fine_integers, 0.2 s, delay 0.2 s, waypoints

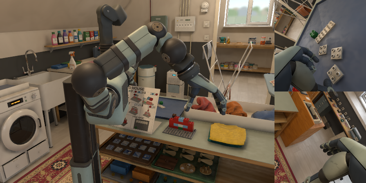R 435 -354 442, 0 0 -100, 100 0 0, 81, tips 13 -10 103, 18 89 104, 3 90 105, -11 90 102. L 151 669 44, -1 -1 -100, -70 -71 1, 29, tips 13 -11 91, 13 -68 91, 5 -37 62, -8 -34 56. Base. Camera 311 -975 701, -12 94 -31, 99 12 -2
43466,-35440,44218,-22207,-22221,39,8060,1255,-1036,10329,1775,8899,10427,331,8962,10528,-1055,8989,10218,15054,66873,4413,28944,-11896,-139,2863,1315,-1101,9068,1332,-6778,9138,486,-3669,6221,-827,-3378,5567,0,0,0

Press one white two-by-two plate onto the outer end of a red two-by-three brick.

43481,-35481,44196,-22210,-22217,21,8060,1251,-1032,10330,1776,8897,10428,329,8961,10529,-1056,8988,10219,15075,66876,4041,29041,-11766,-141,2825,1307,-1083,9064,1333,-6794,9141,485,-3692,6213,-824,-3379,5517,72,-16,-1
